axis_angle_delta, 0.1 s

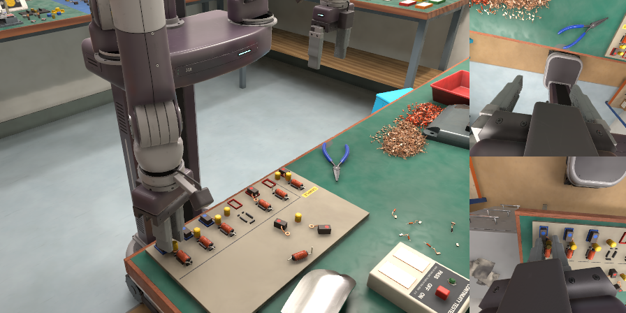R 377 -330 38, 0 0 -100, -26 97 0, 19. L 289 215 202, -1 0 -100, 0 -100 0, 94. Base. Camera 819 -596 526, -61 58 -54, 69 72 -1

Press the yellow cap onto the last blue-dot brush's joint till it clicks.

right position: 0.0 0.5 0.8; rotation: -0.28 -0.96 0.03 0.1; gripper: 1.8
base: 0.0 0.0 0.0
